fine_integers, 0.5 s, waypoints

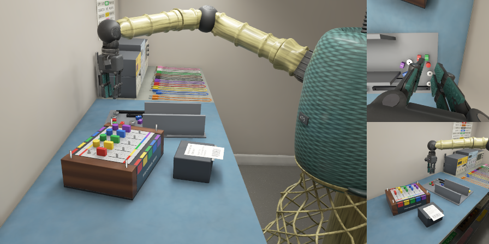R 850 -284 147, 0 1 -100, 94 -33 0, 26. Base. Camera 708 902 511, -11 -92 -38, -99 10 4
85023,-28400,14653,-25613,-18113,-62,2609,0,0,0

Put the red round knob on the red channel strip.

85184,-34824,6480,-21902,-22542,-90,2612,-15,1,3
